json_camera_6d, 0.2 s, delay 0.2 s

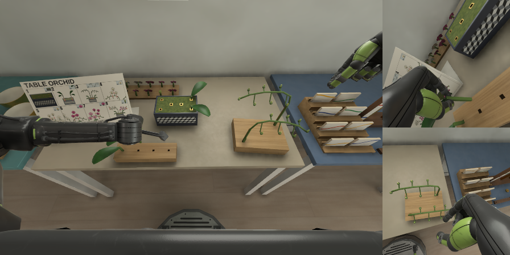R 367 -116 398, -42 68 60, 56 -32 76, 11, tips 15 28 125, 15 66 125, 6 43 74, -10 40 66, -22 39 59. L -235 27 646, -37 52 77, 3 84 -55, 0, tips 15 -38 124, 16 -56 125, 7 -45 64, -10 -43 56, -22 -42 51. Base. Head 0 54. Camera 683, 0 -58 -81
{"right": {"position": [0.367, -0.116, 0.398], "rotation": [-0.708, -0.660, 0.250, 0.565, -0.317, 0.762], "gripper": 0.011, "thumb": [0.015, 0.028, 0.125], "index": [0.015, 0.066, 0.125], "middle": [0.006, 0.043, 0.074], "ring": [-0.010, 0.040, 0.066], "little": [-0.022, 0.039, 0.059]}, "left": {"position": [-0.235, 0.027, 0.646], "rotation": [0.927, 0.182, 0.327, 0.029, 0.836, -0.548], "gripper": 0.000, "thumb": [0.015, -0.038, 0.124], "index": [0.016, -0.056, 0.125], "middle": [0.007, -0.045, 0.064], "ring": [-0.010, -0.043, 0.056], "little": [-0.022, -0.042, 0.051]}, "base": [0.000, 0.000, 0.000], "head": [0.002, 0.948]}

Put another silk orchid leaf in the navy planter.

{"right": {"position": [0.367, -0.116, 0.398], "rotation": [-0.708, -0.660, 0.251, 0.565, -0.317, 0.762], "gripper": 0.011, "thumb": [0.015, 0.027, 0.125], "index": [0.015, 0.065, 0.125], "middle": [0.006, 0.043, 0.074], "ring": [-0.010, 0.040, 0.066], "little": [-0.021, 0.039, 0.059]}, "left": {"position": [-0.198, -0.058, 0.668], "rotation": [0.893, 0.182, 0.412, 0.060, 0.859, -0.508], "gripper": 0.000, "thumb": [0.016, -0.044, 0.122], "index": [0.017, -0.050, 0.123], "middle": [0.007, -0.045, 0.064], "ring": [-0.010, -0.042, 0.057], "little": [-0.021, -0.042, 0.051]}, "base": [0.000, 0.000, 0.000], "head": [0.002, 0.948]}
